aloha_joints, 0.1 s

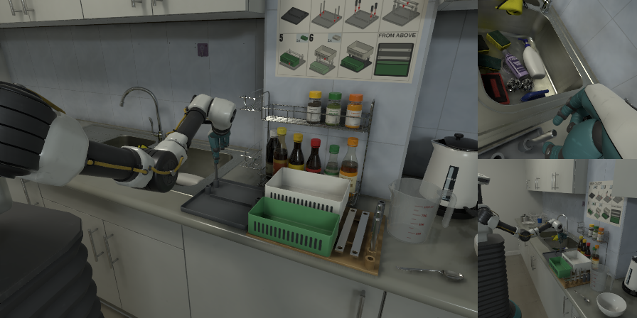R joints 54 1 59 20 -78 -29, 687 -186 970, 3 2 -100, 87 50 3, 14, tips 15 26 124, 15 68 126, 6 43 73, -10 41 65, -21 39 58. Torso joints 379. Base. Camera -233 -574 1376, 88 29 -38, 31 -95 -1
[0.944, 0.024, 1.036, 0.347, -1.364, -0.505, 0.15, 0.015, 0.026, 0.124, 0.015, 0.068, 0.126, 0.006, 0.043, 0.073, -0.010, 0.041, 0.065, -0.021, 0.039, 0.058, 0.379, 0.000, 0.000, 0.000]

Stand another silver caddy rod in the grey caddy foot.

[0.938, 0.055, 1.116, 0.307, -1.436, -0.409, 0.15, 0.015, 0.026, 0.124, 0.015, 0.067, 0.126, 0.006, 0.044, 0.074, -0.010, 0.040, 0.066, -0.021, 0.039, 0.060, 0.379, 0.000, 0.000, 0.000]
